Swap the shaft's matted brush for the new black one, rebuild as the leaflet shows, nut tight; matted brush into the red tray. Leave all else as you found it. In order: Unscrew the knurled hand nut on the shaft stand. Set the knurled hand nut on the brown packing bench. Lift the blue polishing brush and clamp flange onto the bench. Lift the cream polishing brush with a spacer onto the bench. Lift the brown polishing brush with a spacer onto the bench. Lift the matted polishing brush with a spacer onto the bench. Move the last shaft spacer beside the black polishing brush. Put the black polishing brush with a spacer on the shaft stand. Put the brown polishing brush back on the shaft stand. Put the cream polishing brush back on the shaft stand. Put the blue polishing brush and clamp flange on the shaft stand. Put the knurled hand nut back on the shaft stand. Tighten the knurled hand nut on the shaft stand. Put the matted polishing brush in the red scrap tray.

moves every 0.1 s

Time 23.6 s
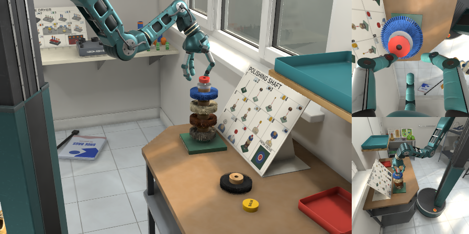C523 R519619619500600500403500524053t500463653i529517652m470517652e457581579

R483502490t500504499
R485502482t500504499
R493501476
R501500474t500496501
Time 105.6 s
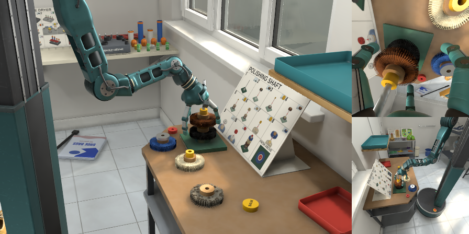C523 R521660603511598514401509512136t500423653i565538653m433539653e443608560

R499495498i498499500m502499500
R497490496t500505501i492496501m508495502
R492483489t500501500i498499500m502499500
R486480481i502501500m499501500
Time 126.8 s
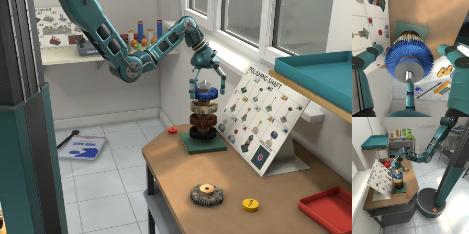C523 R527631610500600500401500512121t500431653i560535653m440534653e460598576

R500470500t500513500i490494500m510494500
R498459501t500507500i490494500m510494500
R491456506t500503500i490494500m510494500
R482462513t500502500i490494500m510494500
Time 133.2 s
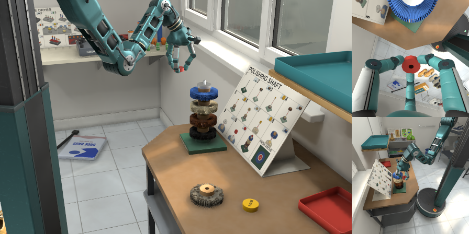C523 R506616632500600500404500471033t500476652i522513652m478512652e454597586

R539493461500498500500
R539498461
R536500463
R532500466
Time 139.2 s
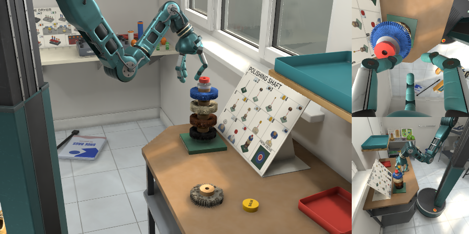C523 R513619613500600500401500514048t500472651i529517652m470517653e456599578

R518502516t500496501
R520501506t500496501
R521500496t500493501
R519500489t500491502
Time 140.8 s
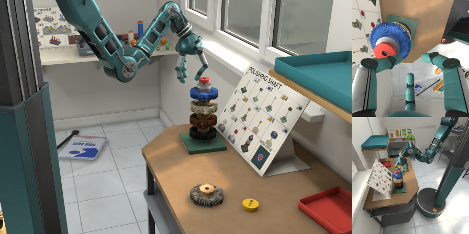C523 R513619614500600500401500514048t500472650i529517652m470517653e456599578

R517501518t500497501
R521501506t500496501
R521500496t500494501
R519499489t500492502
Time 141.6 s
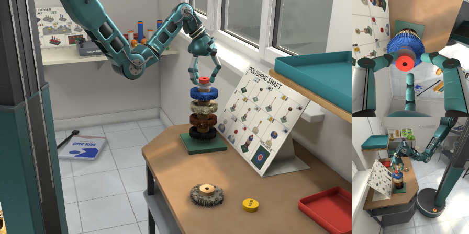C523 R524620609500600500401500513055t500462653i529517652m470517653e462597578

R485499486t500503499
R481500494t500504499
R480501503t500505499
R481501509t500506499
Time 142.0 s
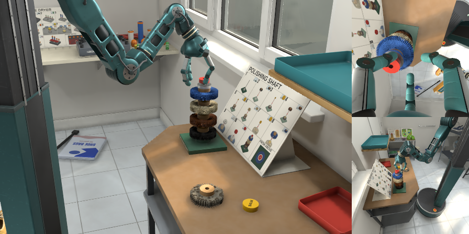C523 R518620606500600500401500514056t500460653i529517652m470517653e458600575

R486500517t500508498
R491500524t500508498
R500500529t500506499
R509501527
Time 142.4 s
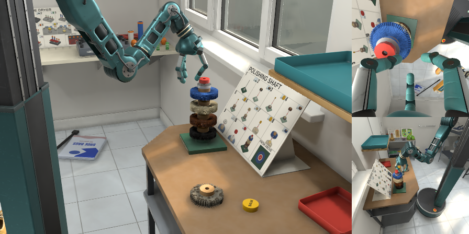C523 R513619612500600500401500514048t500472651i529517652m470517653e456599578

R517501517t500497501
R520501506t500495501
R521499496t500495501
R519499489t500492502
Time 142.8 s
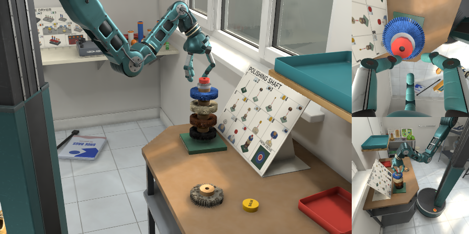C523 R520620618500600500401499512048t500472651i529517652m470517653e461596581

R515500482t500492502
R510501478t500493502
R509501482
R510501490
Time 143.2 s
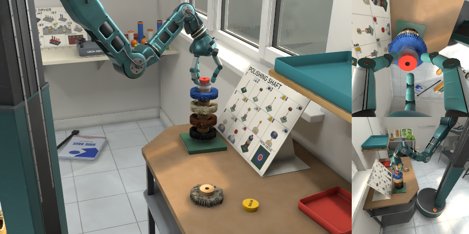C523 R525620611500600500401500513054t500462653i529517652m470517653e463596578

R507500498t500502499
Rt500503499
R501500502t500503499
hold
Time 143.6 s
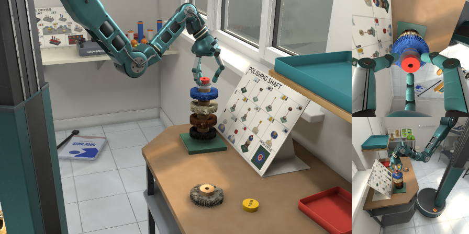C523 R527620611500600500401500513053t500465653i529517652m470517653e464595578

R499500498t500501500
R490499493
R481499489
R477499490
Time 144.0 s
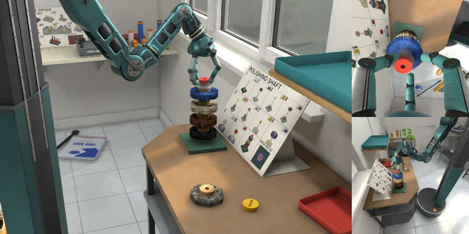C523 R523620608500600501401500513054t500463653i529517652m470517653e461597576

R478500494
R479501501t500505499
R480501509t500508498
R484500518t500509498
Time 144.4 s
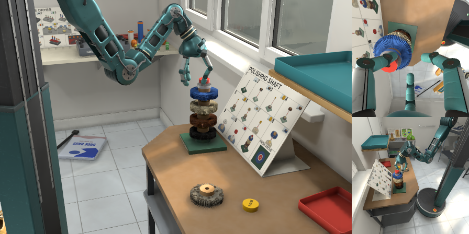C523 R516620606500600500401500514056t500461653i529517652m470517653e457600575

R491500525t500509498
R500500528t500506499
R510501525
R517501515t500497501
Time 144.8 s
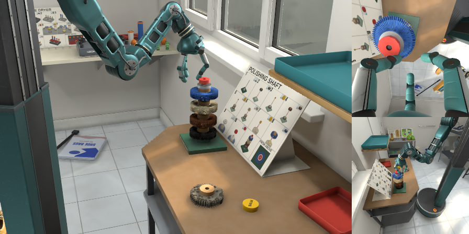C523 R515620617500600500401500513049t500471651i529517652m470517653e457598580

R520500505t500496501
R520499496t500493502
R519500490t500491502
R515500483t500491502
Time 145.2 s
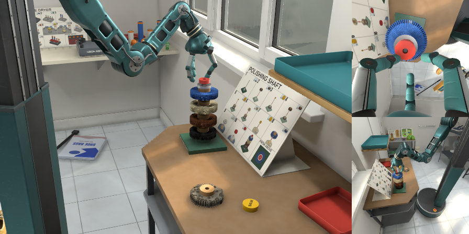C523 R522620617500600500401500512051t500467652i529517652m470517653e462595581

R509501477t500493501
R500501476t500497501
R491500479
R485499487t500502500
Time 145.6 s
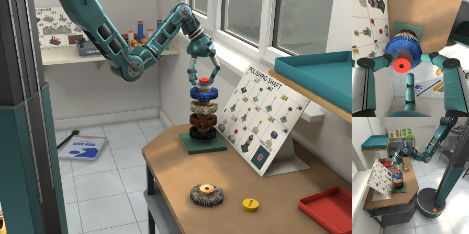C523 R522620607500600501401500513056t500460654i529517652m470517653e461598576

R481500494t500504499
R481500502t500506499
R481501509t500508498
R485500517t500510498
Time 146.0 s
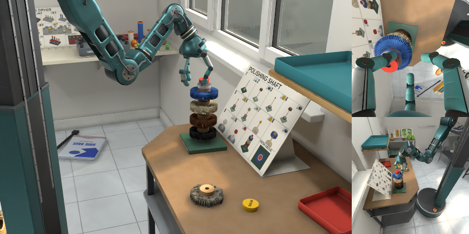C523 R515620607500600500401500515056t500460653i529517652m470517653e457600575

R489500525t500511498
R499500529t500509498
R509501527
R517502516t500497501
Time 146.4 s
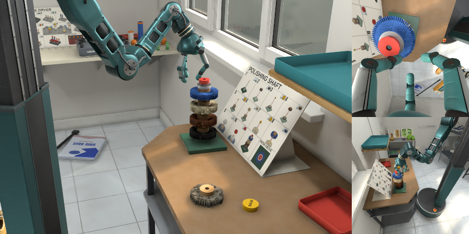C523 R514620616500600500401500513048t500472651i529517652m470517653e457598580

R520501506t500495502
R519499496t500495501
R517499489t500493502
R514500483t500493501
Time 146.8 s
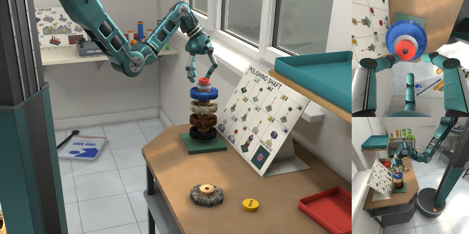C523 R523620616500600501401500512051t500467652i529517652m470517653e462595581

R510500479t500495501
R509501483
R510501490
R507500497t500502500
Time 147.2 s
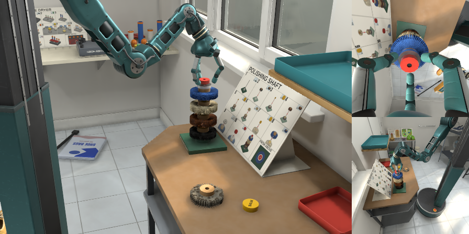C523 R527621610500600500401500513054t500463653i529517652m470517653e464596578

R503500501
Rt500502500
hold
R498500499
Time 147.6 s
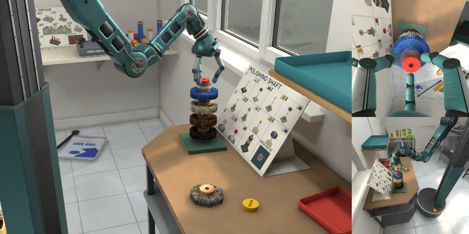C523 R527621611500600500401500513052t500465653i529517652m470517653e464595578

R490499493
R481499489
R477500489
R478501494t500502499
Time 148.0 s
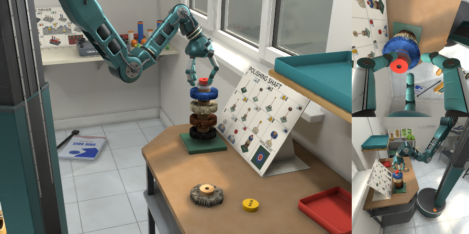C523 R522620607501600500401501513055t500461654i529517652m470517653e460599576

R479501501
R480501509t500508498
R484501518t500510498
R490501525t500511498
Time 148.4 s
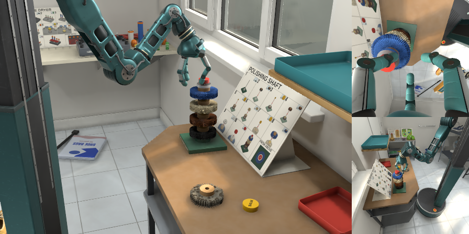C523 R515620607500600500401500515054t500463653i529517652m470517653e456600575

R499501529t500508498
R509501528
R518501521t500497501
R522500514t500495502
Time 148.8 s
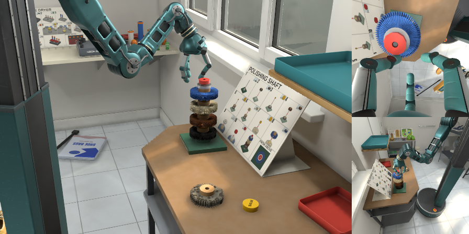C523 R518621619500600500401500513049t500470651i529517652m470517653e458597581

R523499501t500495502
R523499490
R519500480
R512501476500498499500
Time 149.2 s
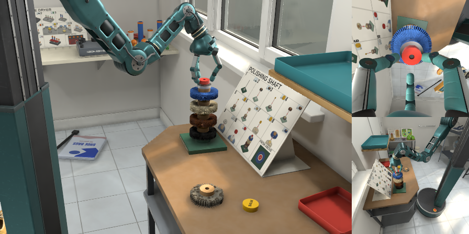C523 R526621614500600500401500513052t500466653i529517652m470517653e464594581

R506501482500488499500
R502500493500477500500
R500500499500471500500
R499500500500472500500
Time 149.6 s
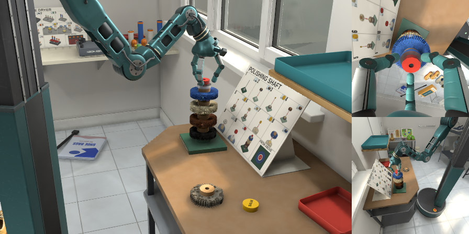C523 R527621611500600500402500480052t500466653i529517652m470517653e463597576

R500500500500482500500
hold
hold
hold
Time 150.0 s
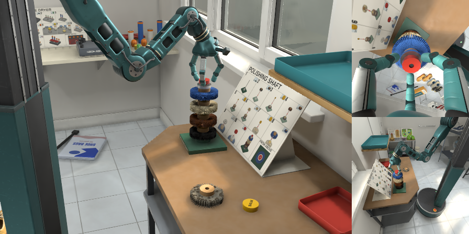C523 R527621611500600500405500470052t500466653i529517652m470517653e463597574

R499500499
Rt500504500i498499500m503498500
Rt500509500i493496500m507496500
Rt500513500i490494500m511494500
